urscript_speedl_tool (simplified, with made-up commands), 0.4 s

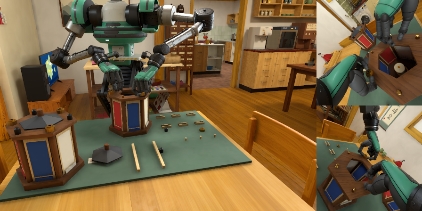R -193 255 952, 18 97 -18, 66 -26 -71, 15, tips 15 32 124, 24 62 125, 6 62 125, -10 40 66, -21 39 60. L -70 272 883, 2 100 -3, 73 1 68, 11, tips 23 -28 107, 18 -63 107, 7 -45 63, -11 -43 56, -22 -42 51. Base. Camera 468, 0 34 94, 100 0 0

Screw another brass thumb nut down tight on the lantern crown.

right: speedl(in_tool([0.000, 0.000, 0.000, 0.00, 0.00, 0.00]), a=5)
right: rq_move(210)
right: set_thumb([0.000, 0.000, 0.000])
right: set_index([0.000, 0.000, 0.000])
right: set_middle([0.000, 0.000, 0.000])
right: set_ring([0.000, 0.000, 0.000])
right: set_little([0.000, 0.000, 0.000])
left: speedl(in_tool([-0.001, 0.004, -0.004, 0.00, 0.00, 0.00]), a=5)
left: rq_move(255)
left: set_thumb([0.000, 0.000, 0.000])
left: set_index([-0.002, -0.006, 0.007])
left: set_middle([0.000, 0.000, 0.000])
left: set_ring([0.000, 0.000, 0.000])
left: set_little([0.000, 0.000, 0.000])
set_base([0.000, 0.000, 0.000])
